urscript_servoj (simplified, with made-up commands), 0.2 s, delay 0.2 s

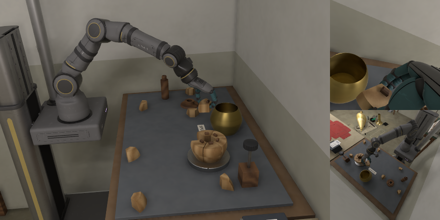R joints 0 33 -30 81 32 36 0, 604 -178 167, 11 22 -97, 81 -58 -5, 37, tips 13 11 105, 18 61 105, 4 61 105. Torso joints 459. Base. Camera 419 -1230 694, 2 89 -46, 100 -6 -5
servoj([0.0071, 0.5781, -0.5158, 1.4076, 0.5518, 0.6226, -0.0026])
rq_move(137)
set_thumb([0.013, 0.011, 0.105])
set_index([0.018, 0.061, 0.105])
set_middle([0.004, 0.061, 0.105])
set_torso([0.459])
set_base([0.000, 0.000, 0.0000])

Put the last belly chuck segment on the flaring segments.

servoj([0.3708, 0.6132, -0.3646, 1.3169, 0.7077, 0.7538, -0.4310])
rq_move(184)
set_thumb([0.014, 0.023, 0.103])
set_index([0.017, 0.054, 0.104])
set_middle([0.004, 0.058, 0.104])
